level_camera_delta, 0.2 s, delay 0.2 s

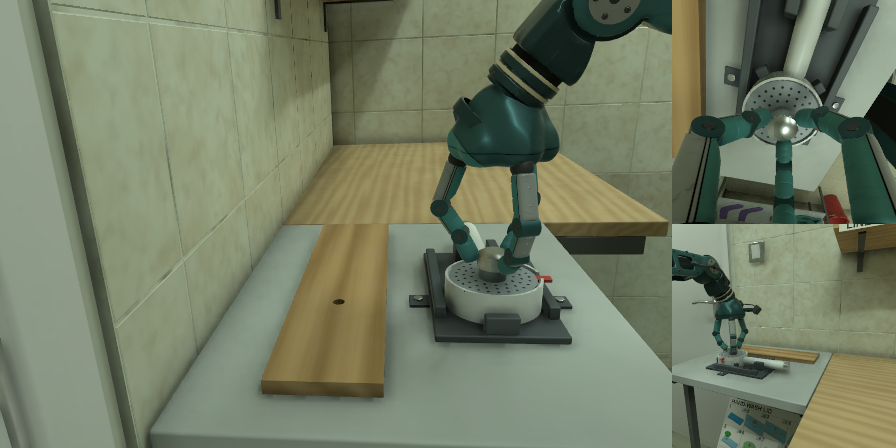R 152 195 483, 0 100 0, 94 0 -35, 30, tips 0 -24 152, 19 11 152, -21 12 152. Base. Camera 1064, -1 31 95, 100 4 0

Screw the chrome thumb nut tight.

R500502500500551500481t500513495i485491492m516491492 B500500500
